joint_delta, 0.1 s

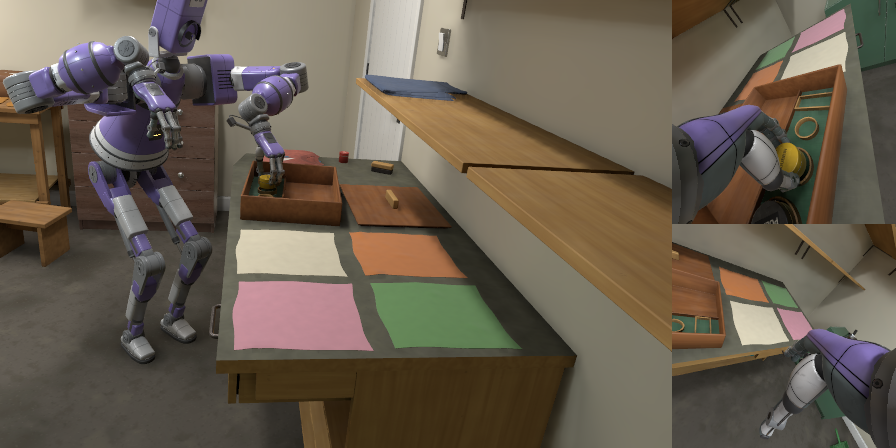R joints 126 71 -66 115 77 -87 42, 515 -293 223, 0 0 -100, 100 0 0, 96, tips 15 -12 123, 21 106 124, 4 106 125, -13 107 122. L joints -45 147 73 113 56 -69 85, 547 49 64, 0 0 -100, -100 8 0, 44, tips 15 -15 125, 24 -74 125, 7 -75 125, -10 -43 56. Torso joints 315. Base. Camera 1690 -1075 585, -56 73 -38, 77 64 9

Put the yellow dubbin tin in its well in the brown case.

Rt500500500i500500500m500500500r500500500 L500500499500500500500485t501485497i499506499m500506498r500500500 B500500500
